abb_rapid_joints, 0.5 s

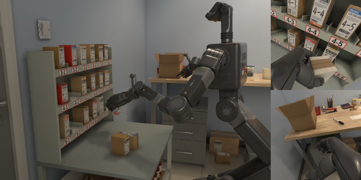R joints 10 44 0 134 -2 -100 118, 449 -420 962, 77 0 -64, 0 -100 0, 75, tips 15 2 124, 21 92 125, 4 92 125, -13 92 122, -27 90 109. L joints 19 49 -21 110 12 -55 112, 565 326 871, 64 -46 -61, -57 -82 2, 50, tips 15 -12 125, 21 -77 125, 4 -77 125, -13 -76 121, -28 -74 110. Torso joints 264. Base. Camera -278 1477 1237, 51 -84 -19, -86 -52 -1
T_ROB_R: MoveAbsJ [9.9,44.2,0.0,133.8,-1.8,-100.1,118.4], vmax, fine, tool0;
T_ROB_R: g_MoveTo 75.1;
T_ROB_R: Set_thumb [15.1,1.8,124.4];
T_ROB_R: Set_index [20.9,91.8,125.5];
T_ROB_R: Set_middle [3.8,92.0,125.5];
T_ROB_R: Set_ring [-12.8,92.1,121.6];
T_ROB_R: Set_little [-27.0,89.9,108.9];
T_ROB_L: MoveAbsJ [18.7,49.1,-20.9,109.5,12.4,-54.5,112.3], vmax, fine, tool0;
T_ROB_L: g_MoveTo 50.0;
T_ROB_L: Set_thumb [15.1,-11.6,124.6];
T_ROB_L: Set_index [20.5,-76.5,125.3];
T_ROB_L: Set_middle [3.7,-76.7,124.6];
T_ROB_L: Set_ring [-12.8,-75.9,121.3];
T_ROB_L: Set_little [-27.5,-74.0,109.5];
Set_torso [264.5];
Set_base [0.0,0.0,0.0];

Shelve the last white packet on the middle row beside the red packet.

T_ROB_R: MoveAbsJ [10.0,44.2,0.0,133.8,-1.8,-100.1,118.4], vmax, fine, tool0;
T_ROB_R: g_MoveTo 75.5;
T_ROB_R: Set_thumb [15.1,1.9,124.4];
T_ROB_R: Set_index [20.8,92.1,125.4];
T_ROB_R: Set_middle [3.9,92.4,125.4];
T_ROB_R: Set_ring [-12.7,92.2,121.6];
T_ROB_R: Set_little [-27.7,93.3,107.5];
T_ROB_L: MoveAbsJ [16.7,55.2,-9.2,115.8,11.2,-74.4,121.5], vmax, fine, tool0;
T_ROB_L: g_MoveTo 35.5;
T_ROB_L: Set_thumb [14.9,-26.9,123.2];
T_ROB_L: Set_index [20.5,-68.6,124.1];
T_ROB_L: Set_middle [3.8,-72.9,123.8];
T_ROB_L: Set_ring [-12.5,-73.4,120.8];
T_ROB_L: Set_little [-27.5,-73.9,109.5];
